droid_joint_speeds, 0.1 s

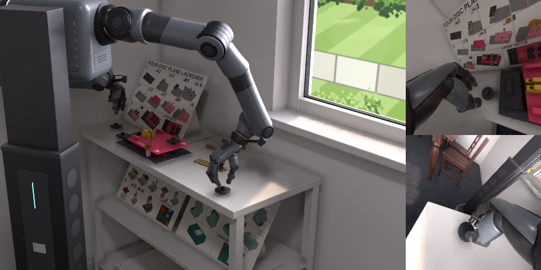R joints -18 89 -48 77 -52 65 9, 141 -517 47, 0 0 -100, -62 78 0, 21, tips 17 28 123, 25 65 125, 6 65 125, -13 40 67. L joints 23 32 -66 112 -3 -83 82, 471 33 139, 0 0 -100, -99 -11 1, 28, tips 17 -25 123, 26 -69 124, 6 -70 125, -13 -41 66. Torso joints 771. Base. Camera -1542 -1036 849, 89 31 -34, 33 -94 0

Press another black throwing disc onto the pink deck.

[0.10, -0.16, -0.05, -0.14, -0.10, 0.01, 0.02, 0.78, 0.000, 0.000, 0.000, 0.000, 0.000, 0.000, 0.000, 0.000, 0.000, 0.000, 0.000, 0.000, 0.00, 0.00, 0.00, -0.01, 0.00, 0.00, 0.00, 0.71, 0.000, 0.000, 0.000, 0.000, 0.000, 0.000, 0.000, 0.000, 0.000, 0.000, 0.000, 0.000, 0.000, 0.000, 0.000, 0.00]
